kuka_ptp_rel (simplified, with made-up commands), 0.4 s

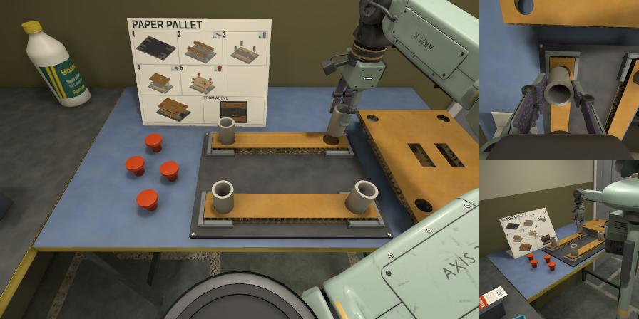R joints 72 111 -85 84 -70 96 -78, 717 -261 125, 1 -1 -100, -100 -2 -1, 42. Torso joints 618. Base. Head 0 49. Camera 234 0 495, 66 0 -75, 0 -100 0

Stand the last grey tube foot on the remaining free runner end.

PTP_REL {A1 0.78, A2 -0.48, A3 -0.31, A4 1.81, A5 -0.24, A6 -0.87, A7 1.40}
GRIP(39.1)
